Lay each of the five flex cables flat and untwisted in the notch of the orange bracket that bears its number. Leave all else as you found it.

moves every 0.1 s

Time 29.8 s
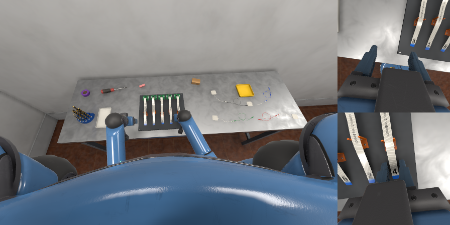C565 R518707336498593536600500506025e552648242 L437680319498593536600500505070e444646221

hold
hold
hold
R500489499
R500476498500500500540
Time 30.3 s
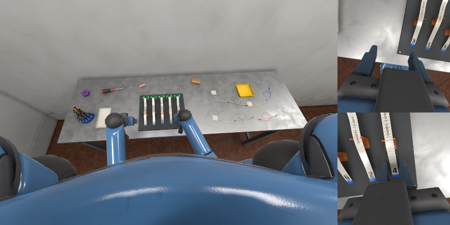C565 R518703336498593536600500506025e552648242 L437680319498593536600500505070e444646221

R504464492500500500540
R508457485500500500540
R511459480500500500540
R513466478500500500540
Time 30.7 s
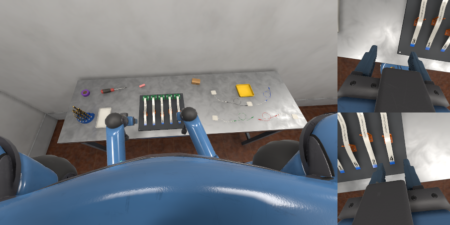C565 R521686329498593537600500506049e554648237 L437680319498593536600500505070e444646221

R512477481500501500528
R509486487
R505493494
hold
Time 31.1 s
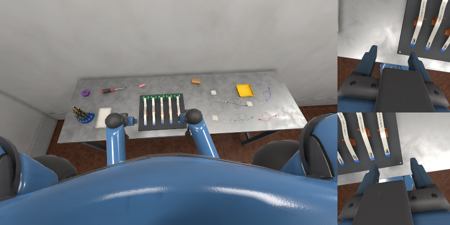C565 R524680324498593537600500505070e556647232 L437680320498593536600500505070e444646221

hold
hold
R500500499
hold
